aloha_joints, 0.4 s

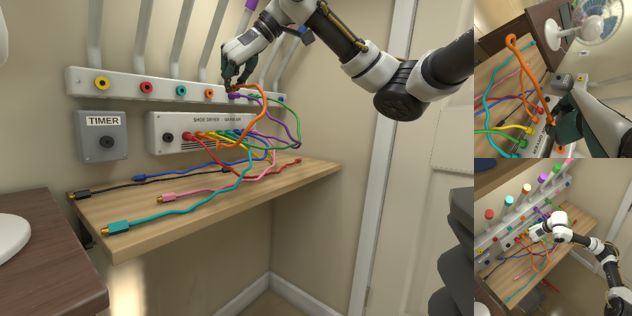R joints 36 64 116 69 -85 -50, 520 -440 1038, 46 -44 -77, 50 85 -18, 4, tips 15 33 124, 16 58 125, 6 45 63, -10 42 56, -22 41 51. Torso joints 255. Base. Camera 258 113 979, 40 -90 -20, -91 -41 3
[0.623, 1.118, 2.016, 1.209, -1.479, -0.874, 0.04, 0.015, 0.033, 0.124, 0.016, 0.058, 0.125, 0.006, 0.045, 0.063, -0.010, 0.042, 0.056, -0.022, 0.041, 0.051, 0.255, 0.000, 0.000, 0.000]

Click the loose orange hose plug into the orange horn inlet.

[0.884, 0.849, 1.688, 1.014, -1.608, -1.355, 0.00, 0.019, 0.067, 0.108, 0.023, 0.026, 0.107, 0.006, 0.045, 0.063, -0.011, 0.042, 0.056, -0.021, 0.041, 0.051, 0.255, 0.000, 0.000, 0.000]
